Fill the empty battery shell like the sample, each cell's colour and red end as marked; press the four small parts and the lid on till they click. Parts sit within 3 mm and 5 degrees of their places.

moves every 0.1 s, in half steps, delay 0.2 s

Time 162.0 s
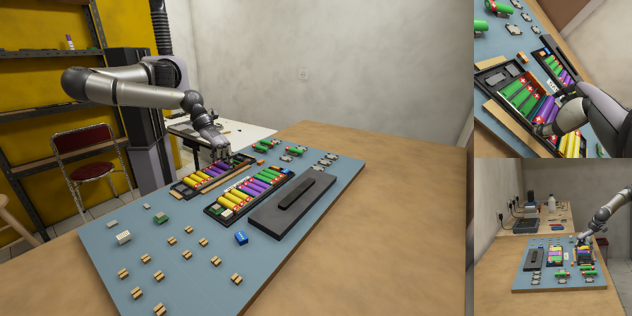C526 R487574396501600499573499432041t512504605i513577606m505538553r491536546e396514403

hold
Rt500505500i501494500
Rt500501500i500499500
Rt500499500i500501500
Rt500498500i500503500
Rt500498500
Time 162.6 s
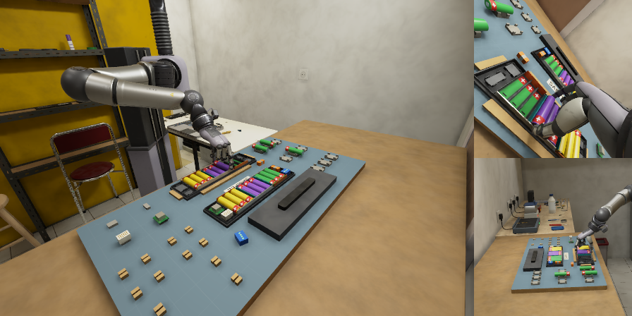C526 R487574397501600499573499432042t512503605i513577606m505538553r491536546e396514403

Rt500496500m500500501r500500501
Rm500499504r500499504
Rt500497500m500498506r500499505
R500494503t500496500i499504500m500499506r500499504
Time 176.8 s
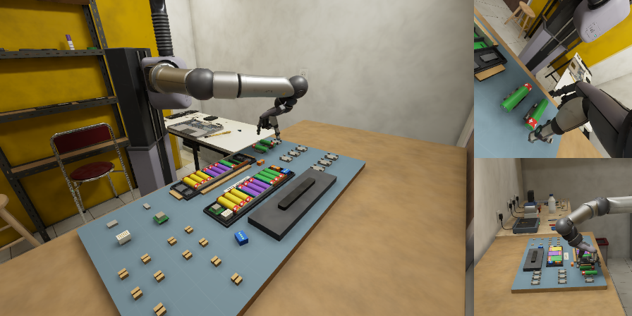C526 R527570441500600500426500568054t513494604i513584605m505536562r492534555e475519414

R499524502
R499516502
hold
hold
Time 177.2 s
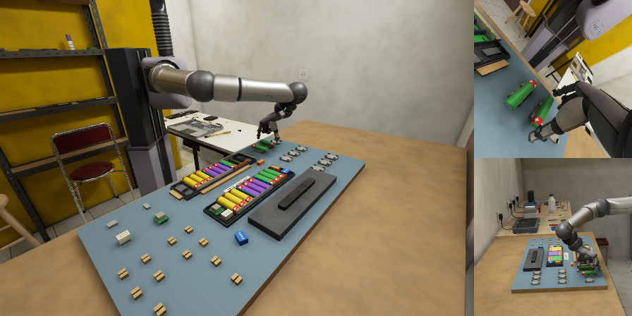C526 R527575441500600500426500568054t513494604i513584605m505536562r492534555e476520414

hold
Rt500505500i500495500
Ri500494500
Rt500505500i500495500
Rt500504500i500495500
Rt500505500i500495500
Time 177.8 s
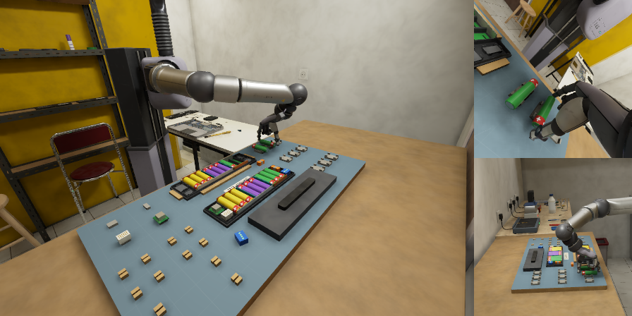C526 R527575441500600500426500568047t513498605i513579605m505536562r492534555e476520414

Ri500495500
Rt500502500i500497500
Rt500506501i500493501m500500499r500500499
Rt500512501i500489501m500500497r500500497
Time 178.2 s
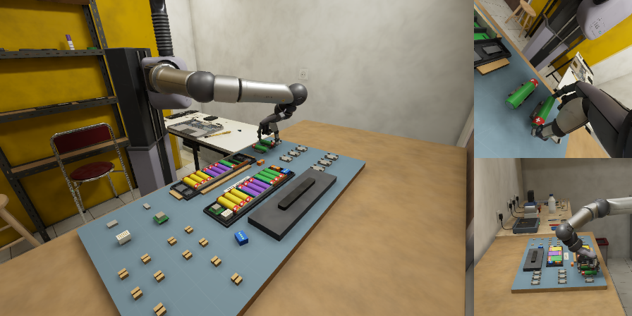C526 R527575441500600500426500568042t513501604i513576605m505536562r492534555e476520414

Ri501488500
Ri501489500m500500497r500500498
Rm500500497r500500498
Rr500500498
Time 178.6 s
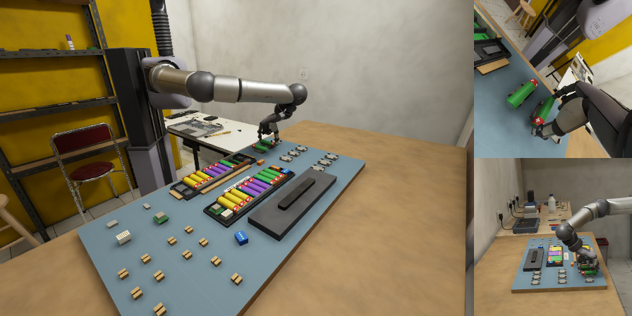C526 R527575441500600500426500568041t513502605i513575606m505536560r492534553e476520414

Rt501512500m500500497r500500498
hold
Rm500500498r500500498
hold
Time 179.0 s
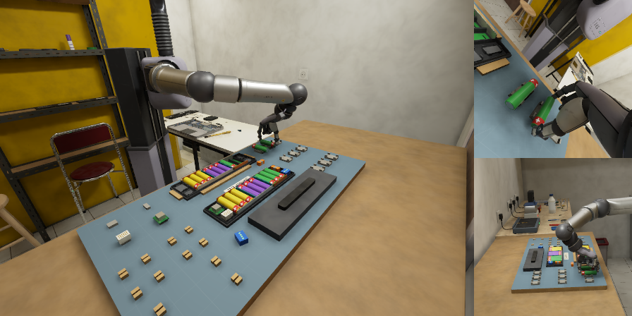C526 R527575441500600500426500568041t512502605i513574606m505536556r492534550e476520414

R498496503m500501498r500501498
R498486503
R497472500
R491460493
R479456481r499501499
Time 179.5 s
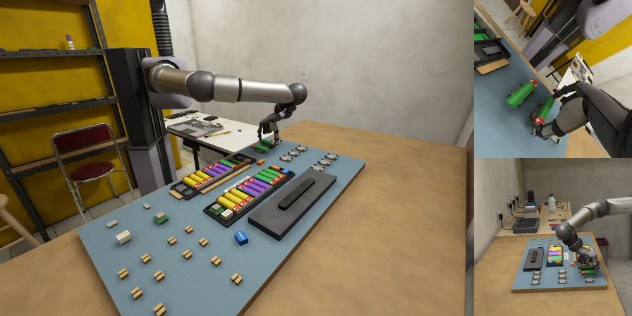C526 R527575441500600500426500568042t513502605i513574606m505537553r492535548e476520414

R461460459
R442466437
R424476416
R410484400e404500438
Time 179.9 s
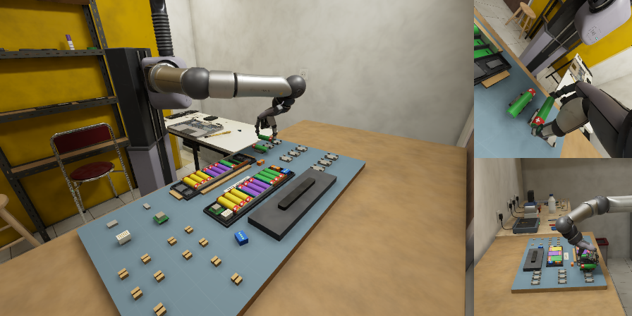C526 R524568438500600500426500568042t513502605i513574606m505537553r491536547e473518412

R401494393
R399498389
R406504396
R416510407
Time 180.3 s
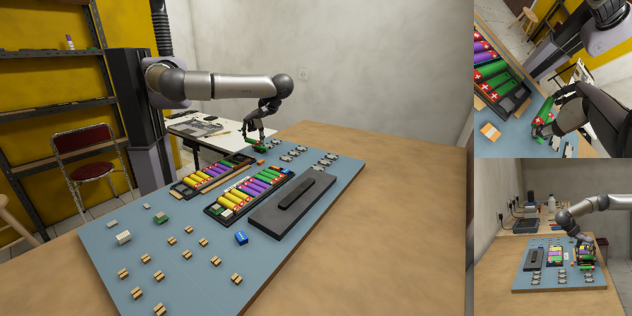C526 R512566424500600500427500568042t513502605i513574606m505537553r491536547e459517403

R436512430
R454514452
R475516473
R487518487499502502500
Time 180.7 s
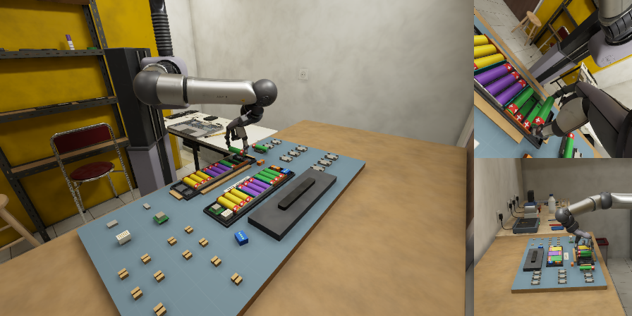C526 R497568408500600500426500568042t513502605i513574606m505537553r491536547e445517397

R495514496
hold
R499502502500500500500
hold
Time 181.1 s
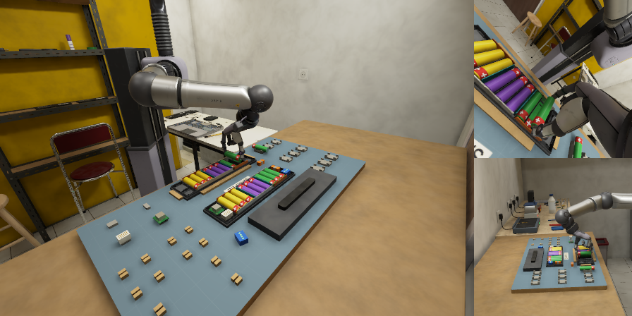C526 R495571405500600500427500568042t513502605i513574606m505537553r491536547e442518397

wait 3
R498500503
R496504505
R496510505
R498514503
R500514503
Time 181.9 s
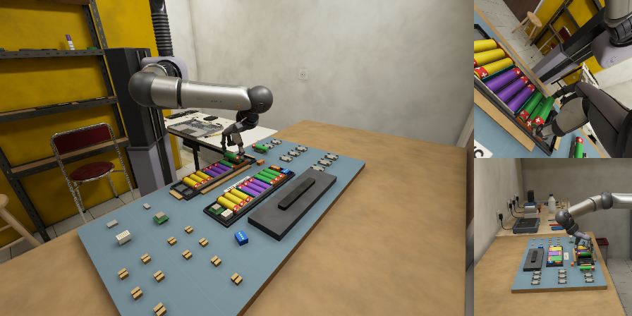C526 R495571405500600500427500568042t513502605i513574606m505537553r491536547e442518397

R500512503
R500510503
hold
hold
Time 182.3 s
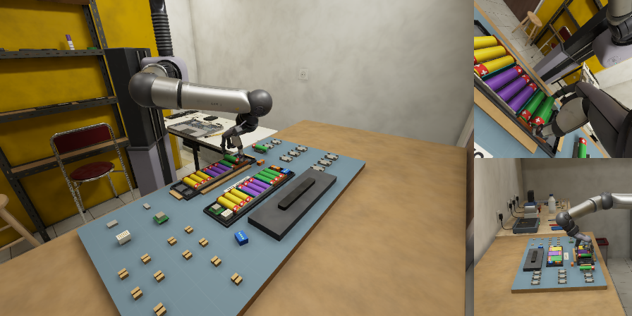C526 R495573405500600500427500568042t513502605i513574606m505537553r491536547e442518397

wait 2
Rt500506500i500495500
Rt500501500i500499500
Rt500498500i500501500
Rt500497500i500502500
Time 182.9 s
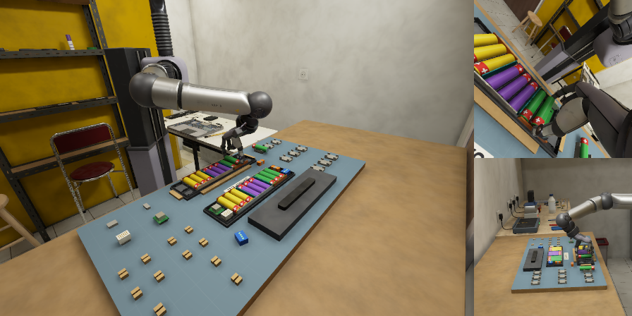C526 R495574405500600500427500568042t513501605i513575606m505537553r491536547e442518397

Rt500497500i500503500
Ri500504500m500500502r500499502
Ri500504500m500500505r500499504
Rr500499504
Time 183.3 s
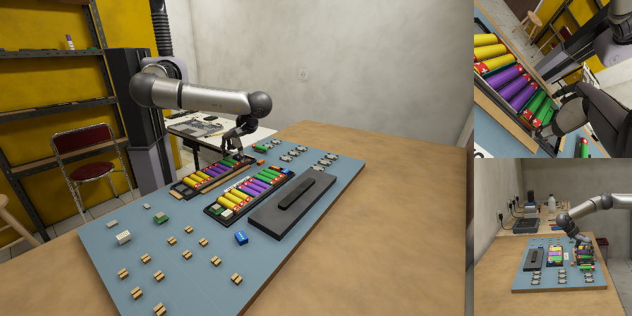C526 R495574405500600500427500568047t512498604i513578606m505537553r491536547e442518397

R500492500t500497500i500504500m500500505r501499505
R499482502m500500504r501499504
R507472508m500499504r500500504
R517466521r500500502
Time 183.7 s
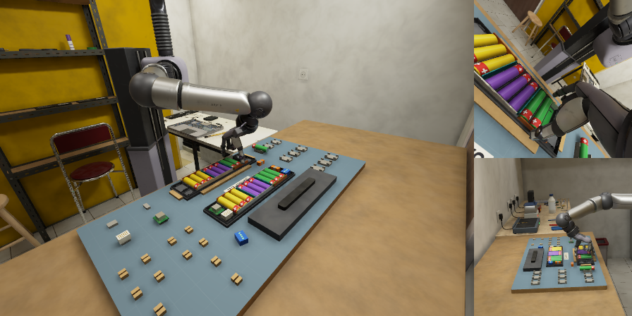C526 R495574405500600500427500568052t512496604i513584605m505537559r492534553e442518397

R541468545m500500501
R571474575
R596484602e597500532
R610494619e614502545
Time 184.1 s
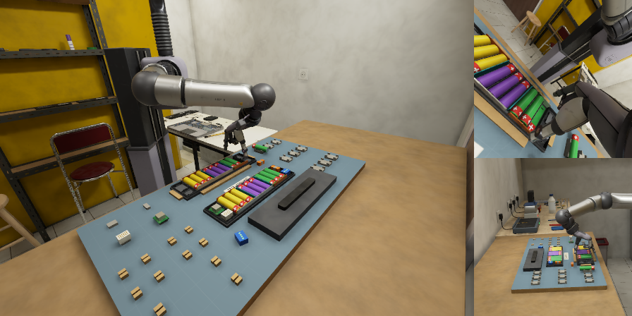C526 R497570408500600500427500568054t512494604i513584605m505536562r492534555e444518397

R602502610e606506549
R581508588e583504547
R551510558e553504533
R525506532e527504518
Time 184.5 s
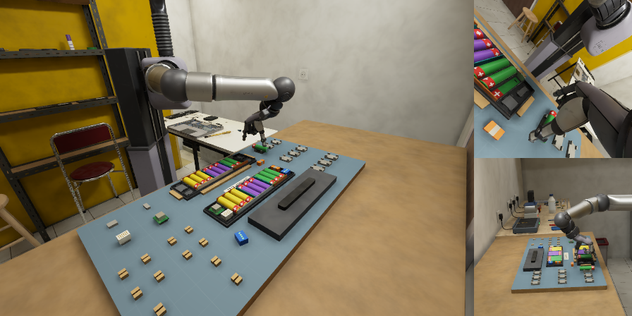C526 R515568425499600500427500568054t512494604i513584605m505537562r492534555e460517403

hold
hold
hold
R499498502
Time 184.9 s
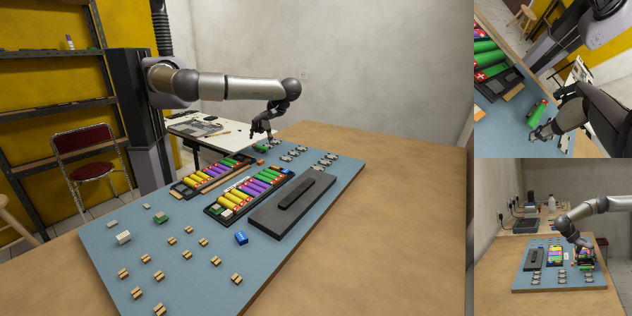C526 R520570431500600500427500568054t512494604i513584605m505537562r492534555e467518407

hold
hold
hold
R497498500
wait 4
R497508500
R496518502498498499500
R496528502
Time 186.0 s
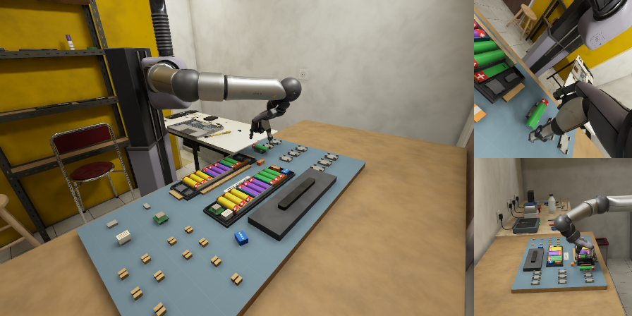C526 R519570431500600500427500568054t512494604i513584605m505537562r492534555e467518407

R496528502
R498524503
R498516503
hold
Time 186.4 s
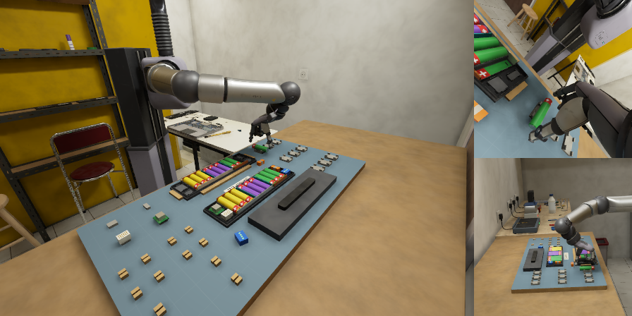C526 R519573430500600500426500568054t512494604i513584605m505537562r492534555e467519407

hold
hold
Rt500504500i500497500
Rt500505500i500496500
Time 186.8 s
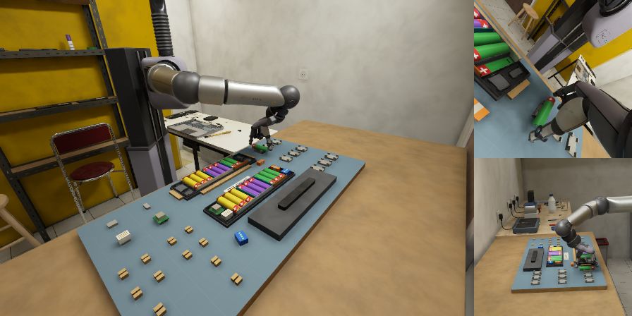C526 R519575431500600500426501568054t512494604i513584605m505537562r492534555e467520407

Rt500505500i500497500
Rt500504500i500496500
Rt500505500i500496500
Ri500496500
Rt500502500i500501500
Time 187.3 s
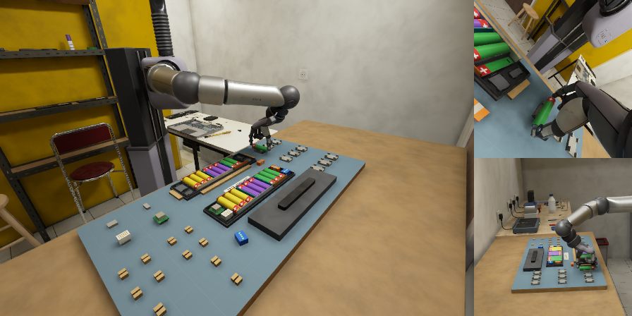C526 R519575431500600500426501568044t513501605i513578606m505537562r492534555e467520407

Rt500503500i500497500
Rt500508501i500491501m500500498r500500498
Rt500511500i500487500m500500497
Ri500489500r500500497
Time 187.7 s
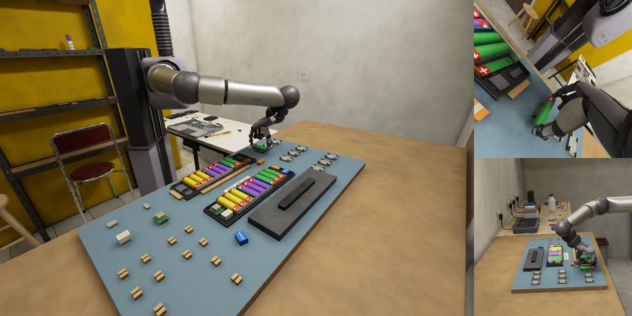C526 R519575431500600500426501568042t513502604i513578605m505537562r492534555e467520407

Rt501511500m500500497
Rt501512500r500500498
Rm500500497r500500498
Rt500511500i501489501r500500498
hold
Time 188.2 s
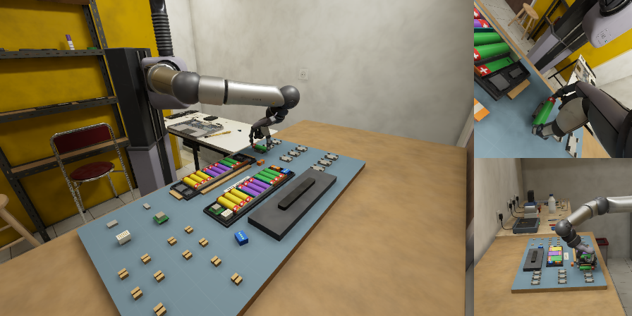C526 R519575431500600500426501568041t513503605i512576605m505537557r492534551e467520407

Rm500500498r500500498
R499496502
R499486502
R499472502m500501498r500501499
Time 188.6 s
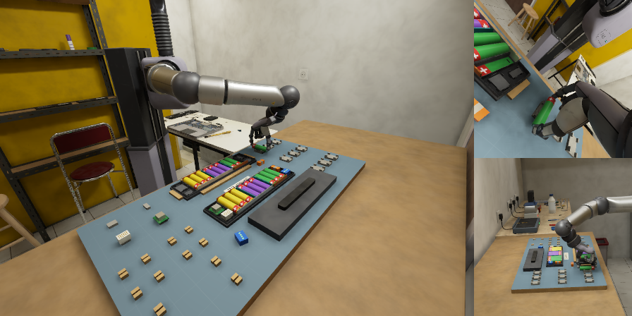C526 R519575431500600500426501568041t513503605i513576606m505537555r492534549e467520407

R497460500500508500500
R494456498500520500500
R489460491500542500500
R485468486500564500500r500501499
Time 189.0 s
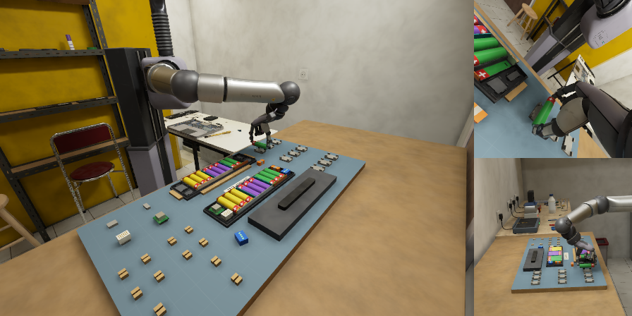C526 R519571430500600499428501569041t513503605i513576606m505538553r492535548e466519407

R480476480501586498500
R476484476501600498500
R473490476503610500500
R473494476502614501500
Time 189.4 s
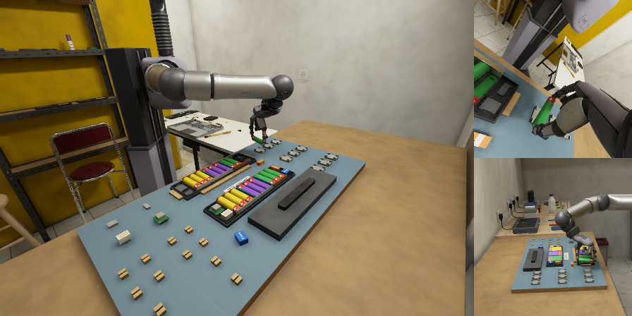C526 R517567428500600499455501589041t513503605i513576606m505538553r492536547e459517402

R473496476502614501500
R474496475502614501500
R474498475501614498500
R474498475501616498500
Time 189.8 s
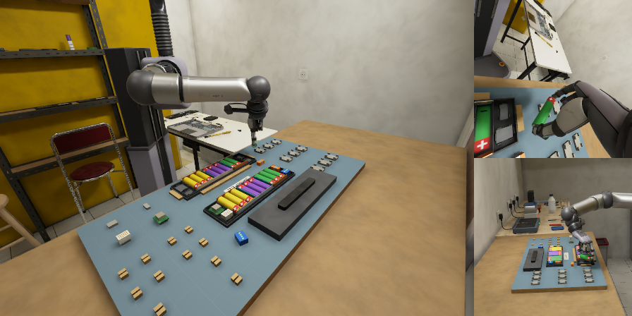C526 R513566424500600499515501599041t513503605i513576606m505538553r492536547e441517396

R474498475501616498500e389502503
R474496475501616498500e398498507
R476496476501616498500e413492511
R476498476501614498500e425490515
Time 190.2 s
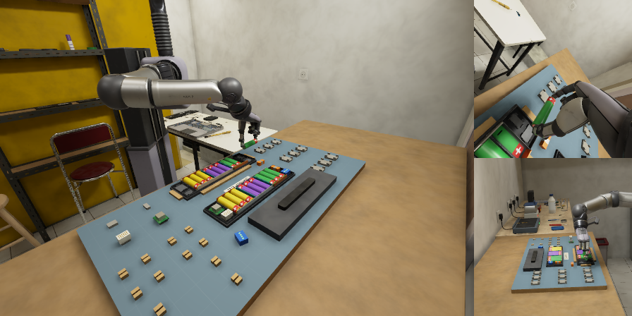C526 R508566419500600499570501571041t513503605i513576606m505538553r492536547e422519395

R476496476501614498500
R476498476501614498500
R477498474501616498500
R477500474501616498500
